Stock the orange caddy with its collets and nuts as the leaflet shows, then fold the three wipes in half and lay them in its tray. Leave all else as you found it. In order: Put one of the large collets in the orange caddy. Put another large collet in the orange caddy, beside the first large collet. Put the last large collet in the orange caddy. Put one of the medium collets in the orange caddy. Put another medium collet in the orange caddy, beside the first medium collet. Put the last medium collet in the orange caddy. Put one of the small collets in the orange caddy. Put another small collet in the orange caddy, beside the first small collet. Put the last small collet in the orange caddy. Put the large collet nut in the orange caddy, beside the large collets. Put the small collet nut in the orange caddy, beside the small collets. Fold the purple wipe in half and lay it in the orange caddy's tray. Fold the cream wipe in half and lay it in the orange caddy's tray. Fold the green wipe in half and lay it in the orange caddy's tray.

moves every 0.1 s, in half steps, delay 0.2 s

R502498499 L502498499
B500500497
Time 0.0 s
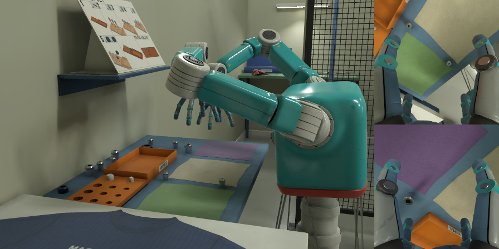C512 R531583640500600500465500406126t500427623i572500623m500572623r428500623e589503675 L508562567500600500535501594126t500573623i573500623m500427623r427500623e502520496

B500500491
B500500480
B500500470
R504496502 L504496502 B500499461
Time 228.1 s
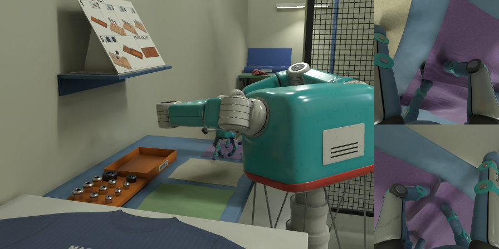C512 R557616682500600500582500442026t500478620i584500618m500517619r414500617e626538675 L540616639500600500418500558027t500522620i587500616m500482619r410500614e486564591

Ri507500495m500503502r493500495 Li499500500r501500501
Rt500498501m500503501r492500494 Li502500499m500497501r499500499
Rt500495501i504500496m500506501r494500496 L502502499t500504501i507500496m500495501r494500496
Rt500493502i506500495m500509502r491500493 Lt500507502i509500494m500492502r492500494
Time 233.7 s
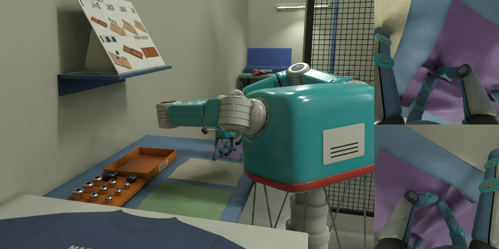C512 R557616682499600500582500442000t500494620i589500615m500507620r410500614e626538675 L540617639500600500418500558000t500510620i584500618m500496619r418500619e486564591

Ri498500501 Li502500498r504500502
Ri498500501r501500501
Ri497500502r502500501
Ri496500502
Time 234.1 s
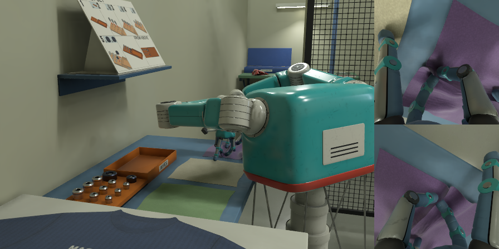C512 R557616682499600500582501442000t500494620i585500617m500507620r415500617e626538675 L540617639500600500418500558000t500510620i581500620m500496619r423500621e486564591

R503502498r501500500
L503504498
Ri497500501
R502504499i497500502 L502502496
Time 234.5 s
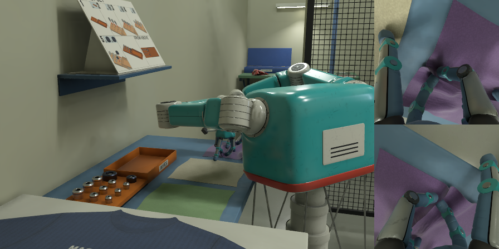C512 R557616682499600500582501442000t500494620i579500621m500507620r420500620e626538675 L540617639500600500418500558000t500509620i581500620m500496619r424500622e486564591

Ri496500502
hold
Ri499500500
Ri499500500
hold
R503502498t500507496m500487493 L503500498t500492496m500510494
R503498498m500487492 L503498498
R503496498 L503494498
R502492499m500486492 L502490496t500492496m500511493
R501488497 L501488497
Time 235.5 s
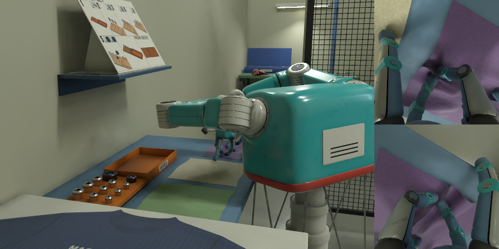C512 R557616682500600500582500442000t500494620i575500622m500507620r420500620e626538675 L540616639500600500418500558000t500509620i581500620m500496619r424500622e486564591

R499486498t500508495 L500486500
R501484497t500509495m500486491 L500484500
R502482499 L502482499t500492495
R502480499 L501482497
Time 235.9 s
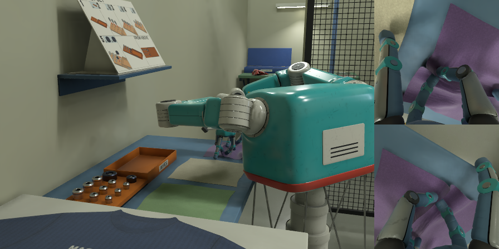C512 R557614682500600500582500442000t500493621i575500622m500507621r420500620e626537675 L540614639500600500418500558000t500509621i580500620m500496619r424500622e486563591

R502480499 L501480497
R502480499 L500480500
R500480500 L500480500
R500478500 L502480499
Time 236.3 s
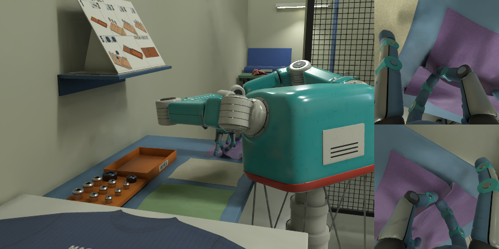C512 R558610682500600500582500442000t500494621i575500622m500507621r420500620e626535675 L540611639500600500418500558000t500509620i580500620m500496619r424500622e486561591

R501478497 L501478497
R501482497 L501480497
R501484497 L502484499
R500486500 L500488500
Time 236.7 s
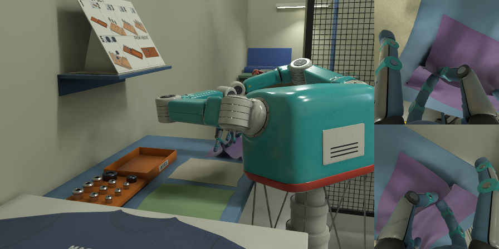C512 R558606682500600500582500442000t500494621i575500622m500507621r420500620e627533674 L540607639500600500418500558000t500509620i580500620m500496619r424500622e486558592

R502490499 L502492499
L502494499
hold
hold
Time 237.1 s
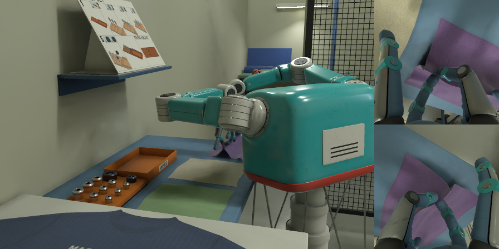C512 R558604682500600500582500442000t500494621i575500622m500507621r420500620e627532674 L540605639500600500418500558000t500509620i580500620m500496619r424500622e486557592

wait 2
R499496498 L501496497
R499494498500498500500 L501494497500498500500
R502492499500494500500 L499492498500494500500
R502490499500492500500 L500490500500492500500
R502486499500488500500 L502488499500488500500
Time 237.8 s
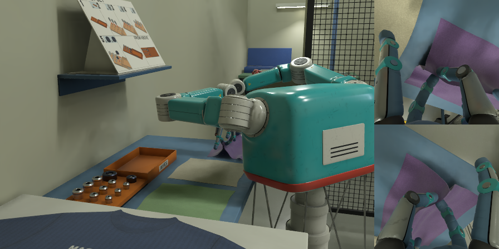C512 R557604682500600500582500443000t500494621i575500622m500507621r420500620e627532674 L540604639500600500418500557000t500509620i580500620m500496619r424500622e486557592

R502484499500486500500 L502484499500486500500
R502482499500484500500 L502482499500486500500
R501478497500484500500 L501480497500484500500
R499476498500482500500 L501476497500480500500
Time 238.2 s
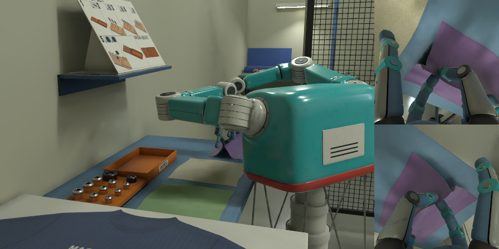C512 R557602682500600500587500450000t500494621i575500622m500507621r420500620e628531674 L540602639500600500414500550000t500509620i580500620m500496619r424500622e486556592

R502474499500478500500 L502474499500478500500
R502472499500476500500 L500472500498476501500
R502472499500476500500 L499472498498476501500
R500470500500474500500 L501472497500474500500
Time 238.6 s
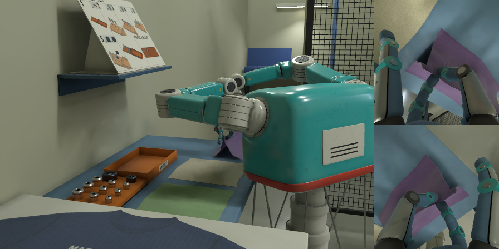C512 R557598682500600500593500463000t500494621i575500622m500507621r420500620e628530674 L540598639500600500407500537000t500509620i580500620m500496619r424500622e486553592

R500470500500474500500 L502472499501474502500
R501472497500472500500 L502470499500472500500
R501472497500470500500 L502470499500470500500e503470501
R502470499500470500500 L499472498498470501500e501458497
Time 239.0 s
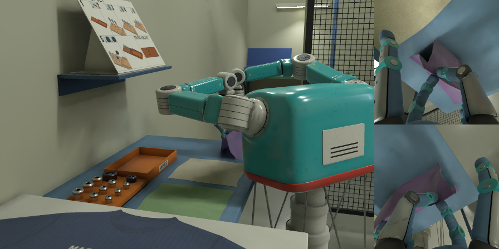C512 R557591682500600500599500484000t500494621i575500622m500507621r420500620e629528674 L540591639500600500401500516000t500509620i580500620m500496619r424500622e486549593

R502470499500470500500 L501472497498470501500
R502472499500470500500 L502472499500470500500
R499472498498470501500 L502470499500470500500
R501472497498470501500 L501472497500470500500e501472497
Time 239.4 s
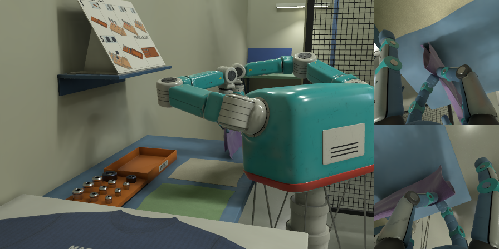C512 R558585682500600499600500507000t500494621i575500622m500507621r420500620e629526673 L540586639500600499400499493000t500509620i580500620m500496619r424500622e487542592

R502470496500470500500e502496499 L500472496500470500500e500460493
R499472491500470500500e500488496 L499474491500470500500e499466487
R498478485500470500500 L498476485500470500500
R497484481500470500500 L497484481498472501500e492470484
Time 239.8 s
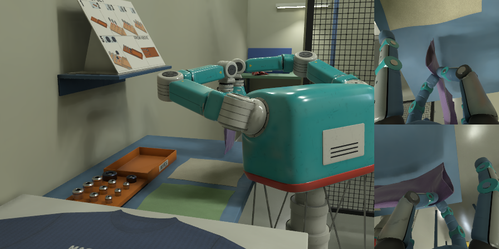C512 R557580682500600499596501527000t500494621i575500622m500507621r420500620e629525673 L540581639500600499404500473000t500509620i581500620m500496619r424500622e487537591

R496488479500472500500 L499490477498474501500e504412469
R497492476501474502500 L500494474498474501500e525360453
R497494473501474502500 L496494472500472500500e544352446
R496496474500474500500 L494496473500474500500e553380452
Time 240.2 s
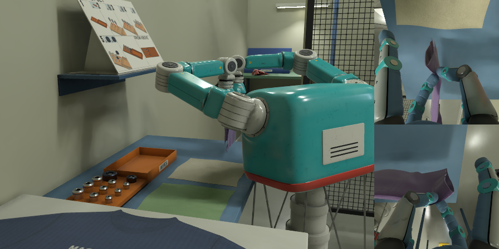C512 R556577678500600499586501550000t500494621i575500622m500507621r420500620e629523672 L539578634499600498413499451000t500509620i581500620m500496619r424500622e488517584

R493498474500474500500 L493498474500474500500e552408459
R496500474500476500500 L491498475500476500500e551426465
R496498474500478500500 L493496474498478501500e550440471
R497498476500480500500 L496498474498480501500e544454477
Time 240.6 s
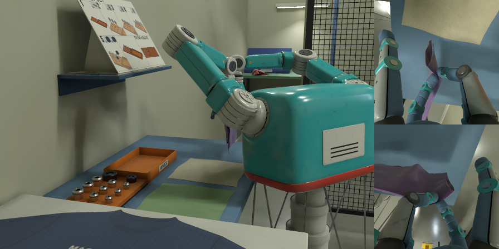C512 R555577673500600499576501565000t500494621i575500622m500507621r419500620e628523672 L538577630500600499423499436000t500509620i581500620m500496619r424500622e497499577

R497496481500482500500 L496498479498482501500e539462480
R498496485500484500500 L495498482500484500500e534470483
R498496485500484500500 L496498483500486500500e528476485
R499498487500488500500 L498498485500488500500e523484488
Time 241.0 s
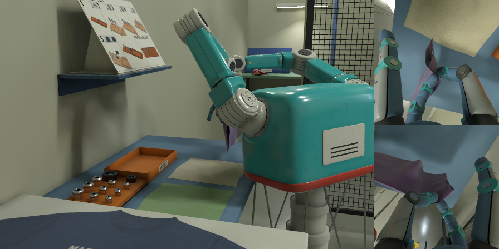C512 R554577668500600499566501576000t500494621i575500622m500507621r419500620e627523671 L537577625500600498434499425000t500509620i581500620m500496619r424500622e507488571

R499498491500490500500 L498496489501490502500e518488491
R501498494 L500496493499492503500e516490495
R501496494500496500500 L500498493498496501500
Le509496499
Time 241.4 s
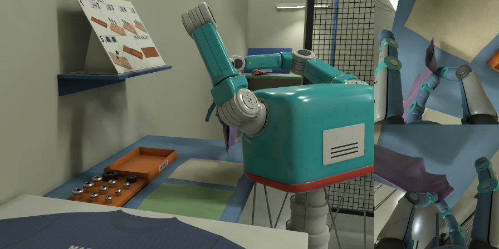C512 R553577665500600499557501582000t500493621i575500622m500507621r419500620e626523671 L536577622500600499443499418000t500509620i581500620m500496619r424500622e513483568

hold
L501496497500500500500
hold
hold
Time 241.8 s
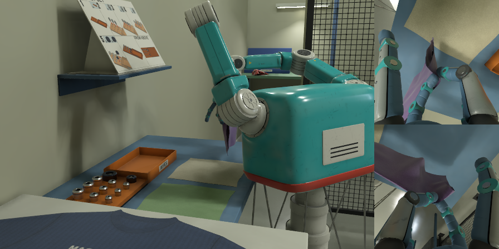C512 R553577665500600499556501583000t500493621i575500622m500507621r419500620e626523671 L536577622500600498444499417000t500509620i581500620m500496619r424500622e514482568

L502498499
hold
hold
L501498497
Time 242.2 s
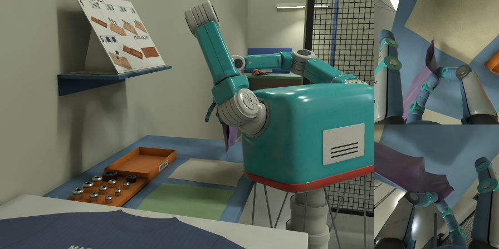C512 R553577665500600499556501583000t500493621i575500622m500507621r419500620e626523671 L536577622500600499444499417000t500509620i581500620m500496619r424500622e514482568

hold
hold
hold
hold
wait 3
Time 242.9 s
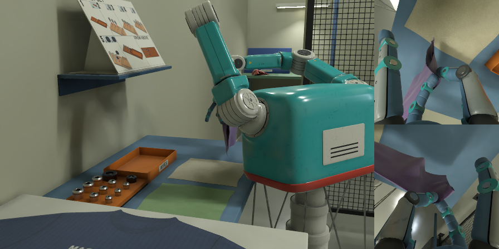C512 R553577665500600499556501583000t500493621i575500622m500507621r419500620e626523671 L536577622500600498444499417000t500509620i581500620m500496619r424500622e514482568

hold
hold
hold
hold
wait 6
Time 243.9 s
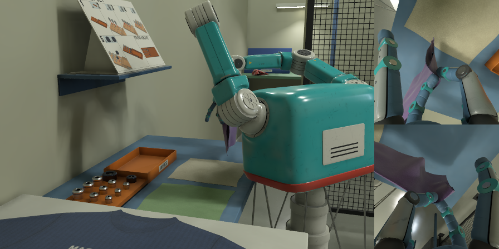C512 R553577665500600499556501583000t500493621i575500622m500507621r419500620e626523671 L536577622500600498444499417000t500509620i581500620m500496619r424500622e514482568

hold
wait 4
R501498502500502500500 L501498497500502500500
R501498502500504500500 L501498497500504500500
R503498501500506500500 L501498497500506500500
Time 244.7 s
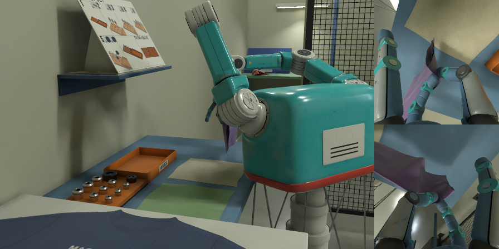C512 R553577665500600499556501583000t500493621i575500622m500507621r419500620e626523671 L536577622500600498444499417000t500509620i582500620m500496619r424500622e514482568

R503498501500508500500t500510494 L502496499500508500500
R503498501502512499500 L502496499500512500500
R502498499502514499500 L501498497500514500500
R502498499500516500500 L501498497500516500500
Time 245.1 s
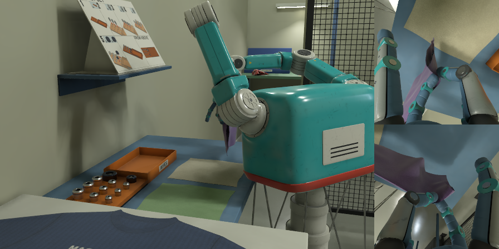C512 R553577665499600498559502581000t500493621i575500622m500507621r418500620e626523671 L536577622500600499441499419000t500509620i582500620m500496619r424500622e514482568

R500496500500518500500 L501498497500518500500
R500496500500520500500 L500496500500520500500
R502498499500522500500 L501496497500522500500
R502498499500524500500 L501498497500524500500
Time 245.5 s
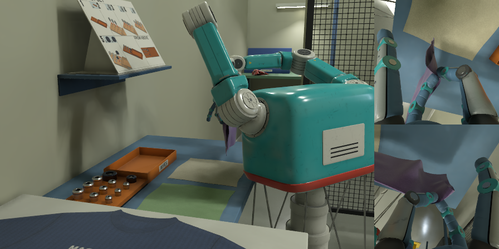C512 R553577665500600499568501573000t500493621i575500622m500507621r418500620e626523670 L536577622500600499432499427000t500509620i582500619m500496619r424500622e512483568

R502496499500524500500 L502498499500526500500
R500496500502526499500 L502496499502526499500
R502496499502528499500 L501496497502526499500
R501496497501528502500 L501498497500528500500
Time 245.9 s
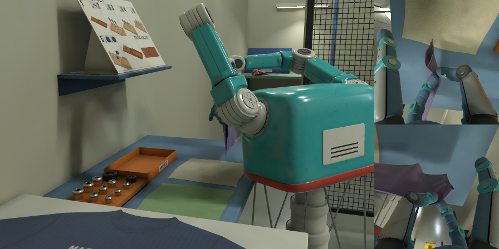C512 R553577665500600498580501560000t500494621i575500622m500507621r418500619e626522670 L536577622500600498420499441000t500509620i582500619m500496619r424500622e509485568

R502498499501528502500 L502498499500530500500
R502498499500528500500 L500496500500530500500
R501496497500530500500 L499496498500530500500
R501496497500530500500 L501498497502530499500
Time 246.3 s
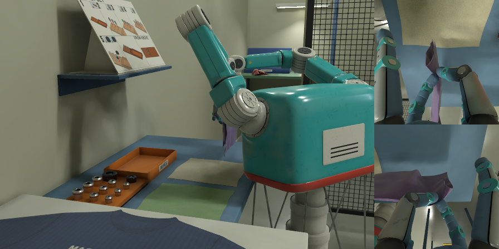C512 R554577665499600499592501539000t500494621i575500622m500507621r418500619e626521670 L536577622500600499408499462000t500509620i582500619m500496619r424500622e506486568

R502498499500530500500 L502498499502530499500
R500498500500530500500 L502496499500530500500
R499496498500530500500 L502496499501530502500
R501496497500530500500e498488494 L502498499502530499500
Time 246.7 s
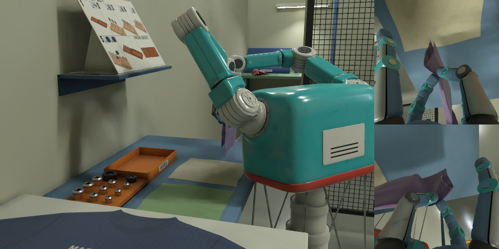C512 R554577665499600499598501519000t500494621i575500622m500507621r418500619e626520670 L536577622500600499402500481000t500509620i582500619m500496619r424500622e504488568

R502496499502528499500t500509495 L501498497500528500500
R502496499502528499500 L501498497500528500500
R502498499500528500500 L502496499500528500500
R501498497500526500500 L500496500500526500500
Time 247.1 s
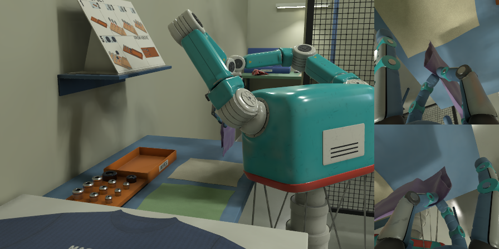C512 R553577665500600500600500497000t500494621i575500622m500507621r418500619e626518668 L536577622500600499400500504000t500509620i582500619m500496619r424500622e501490569

R501496497500524500500m500485490 L500498500502524499500
R501496497500524500500 L501498497502524499500
R502498499500522500500 L501498497500522500500
R502498499500520500500 L502498499500520500500
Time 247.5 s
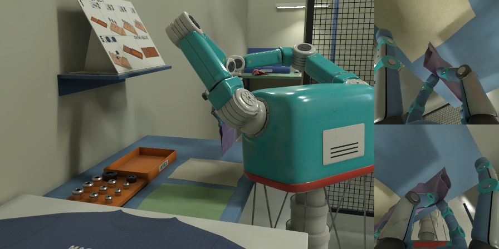C512 R553577665500600500597500477000t500495621i575500622m500507621r418500619e626517668 L536577622500600500403500524000t500509620i583500619m500496619r424500622e499491569

R502498499500518500500 L502496499500518500500
R502496499500516500500 L501496497500516500500
R500496500501514502500 L501498497500514500500
R499496498501512502500 L502498499500512500500
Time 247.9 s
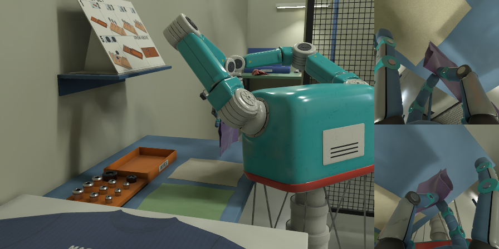C512 R554577665500600499592500460000t500495621i575500622m500507621r417500619e626516668 L536577622500600500408500540000t500509620i583500619m500496619r424500622e497493569

R501496497502510499500 L502496499500510500500
hold
R501498497500504500500 L501498497500504500500
R502498499
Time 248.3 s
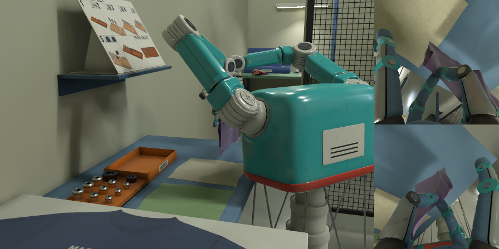C512 R553577665500600500588500453000t500495621i575500622m500507621r417500619e626516667 L536577622500600499412500548000t500509620i583500619m500496619r424500622e497493570

hold
hold
hold
hold
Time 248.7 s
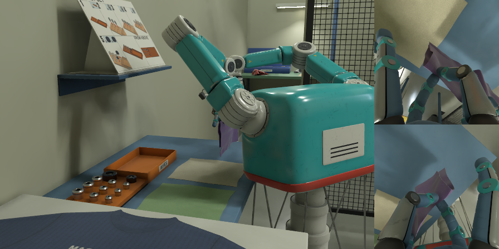C512 R553577665500600500587500451000t500495621i575500622m500507621r417500619e626516667 L536577622500600499413501549000t500509620i583500619m500496619r424500622e496494570

hold
hold
hold
hold
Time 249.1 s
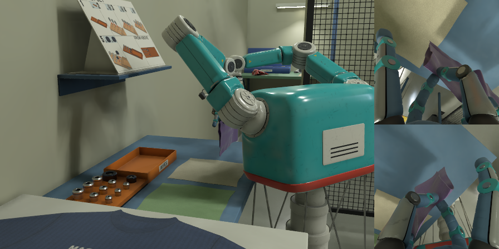C512 R554577665500600500587500451000t500495621i575500622m500507621r417500619e626516667 L536577622500600499413501549000t500509620i583500619m500496619r424500622e496494570

hold
hold
Rm500484490
hold
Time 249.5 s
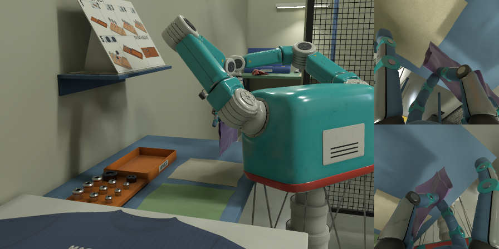C512 R554577665500600500587500451000t500495621i575500622m500507621r417500619e626516667 L536577622500600499413501549000t500509620i583500619m500496619r424500622e496494570

hold
hold
hold
hold
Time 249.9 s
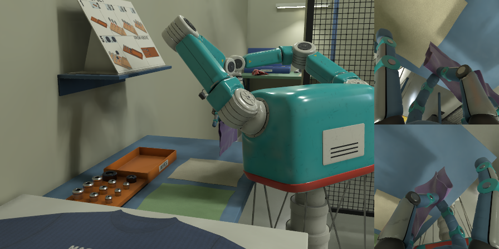C512 R554577665500600500587500451000t500495620i575500622m500507621r417500619e626516667 L536577622500600499413501549000t500509620i583500619m500496619r424500622e496494570

hold
hold
hold
hold
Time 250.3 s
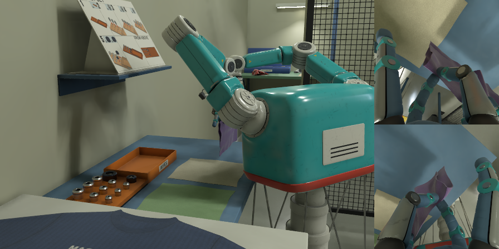C512 R554577665500600500587500451000t500495620i575500622m500507621r417500619e626516667 L536577622500600499413501549000t500509620i583500619m500496619r424500622e496494570

hold
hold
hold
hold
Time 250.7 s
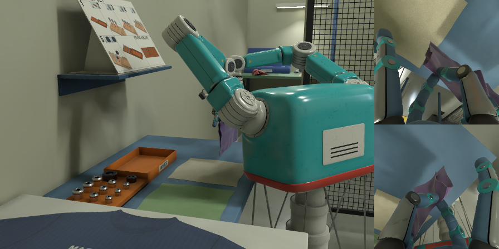C512 R554577665500600500587500451000t500495620i575500622m500507621r417500619e626516667 L536577622500600499413501549000t500509620i583500619m500497619r424500622e496494570

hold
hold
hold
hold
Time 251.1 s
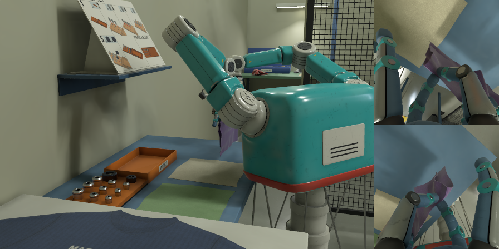C512 R554577665500600500587500451000t500495620i575500622m500507621r417500619e626516667 L536577622500600499413501549000t500509620i583500619m500497619r424500622e496494570

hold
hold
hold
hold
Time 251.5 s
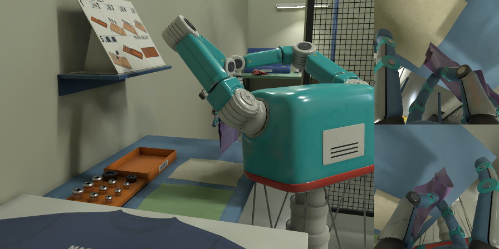C512 R554577665500600500587500451000t500495620i575500622m500507621r417500619e626516667 L536577622500600499413501549000t500509620i583500619m500497619r424500622e496494570

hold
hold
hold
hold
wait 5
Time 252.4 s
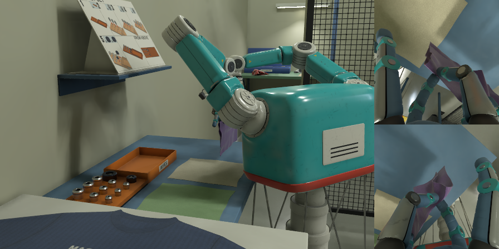C512 R554577665500600500587500451000t500495620i575500622m500507621r417500619e626516667 L536577622500600499413501549000t500509620i583500619m500497619r424500622e496494570

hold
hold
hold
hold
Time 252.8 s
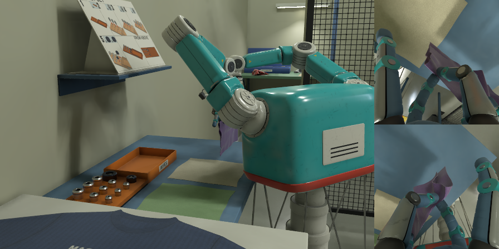C512 R554577665500600500587500451000t500495620i575500622m500507621r417500619e626516667 L536577622500600499413501549000t500509620i583500619m500497619r424500622e496494570

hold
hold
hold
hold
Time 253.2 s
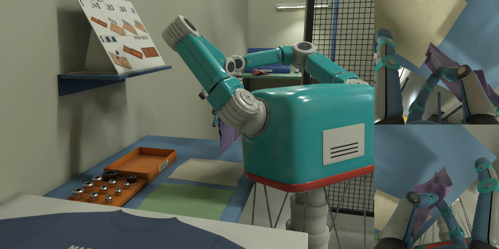C512 R554577665500600500587500451000t500495621i575500622m500506621r417500619e626516667 L536577622500600499413501549000t500509620i583500619m500497619r424500622e496494570

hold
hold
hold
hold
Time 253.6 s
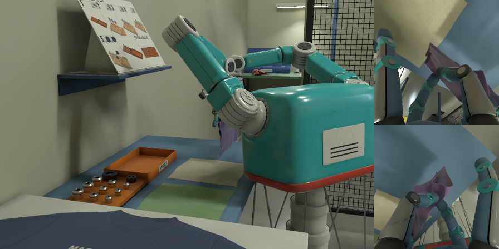C512 R554577665500600500587500451000t500495621i575500622m500506621r417500619e626516667 L536577622500600499413501549000t500509620i583500619m500497619r424500622e496494570

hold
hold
Rt500509495
hold
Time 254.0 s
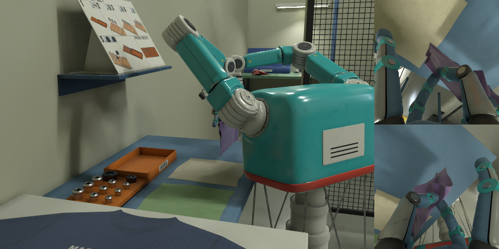C512 R554577665500600500587500451000t500495621i575500622m500506621r417500619e626516667 L536577622500600499413501549000t500509620i583500619m500497619r424500622e496494570

hold
hold
hold
hold
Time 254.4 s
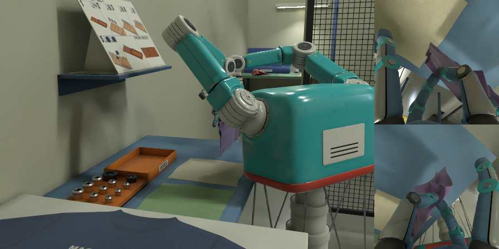C512 R554577665500600500587500451000t500495621i575500622m500506621r417500619e626516667 L536577622500600499413501549000t500509620i583500619m500497619r424500622e496494570

hold
hold
hold
hold
